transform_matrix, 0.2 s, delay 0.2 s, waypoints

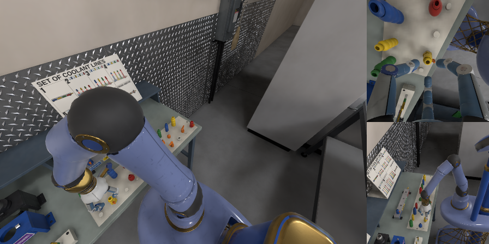R 338 182 93, 0 0 -100, -99 13 0, 41, tips 0 -28 147, 25 14 147, -25 15 147. Base. Camera -9 90 729, 43 -52 -74, -77 -64 0
matrix: -0.133 -0.991 -0.002 0.338 -0.991 0.133 -0.004 0.182 0.004 0.002 -1.000 0.093; gripper: 0.041; thumb: 0.000 -0.028 0.147; index: 0.025 0.014 0.147; middle: -0.025 0.015 0.147
base: 0.000 0.000 0.000

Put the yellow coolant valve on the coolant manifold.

matrix: -0.134 -0.991 0.001 0.338 -0.991 0.134 -0.002 0.183 0.002 -0.001 -1.000 0.049; gripper: 0.029; thumb: 0.000 -0.022 0.147; index: 0.019 0.011 0.147; middle: -0.019 0.011 0.147
base: 0.000 0.000 -0.001
